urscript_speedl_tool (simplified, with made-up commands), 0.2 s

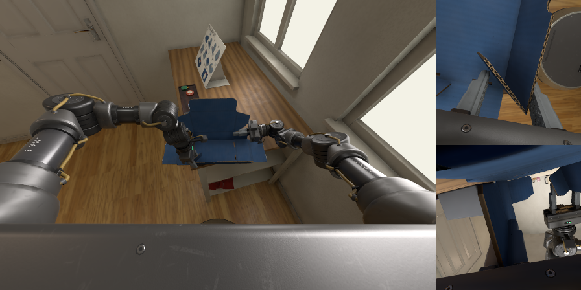R 91 602 484, -99 13 -2, 2 1 -100, 3. L -109 617 329, 20 98 0, 1 -1 -100, 49. Base. Head 0 56. Camera 1467, 0 83 56, 100 0 0

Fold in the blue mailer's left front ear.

right: speedl(in_tool([0.000, 0.000, 0.000, 0.00, 0.00, 0.00]), a=5)
right: rq_move(255)
left: speedl(in_tool([0.020, -0.022, 0.005, -0.01, 0.02, 0.00]), a=5)
left: rq_move(219)
set_base([0.000, 0.000, 0.00])
set_head([0.00, 0.00])
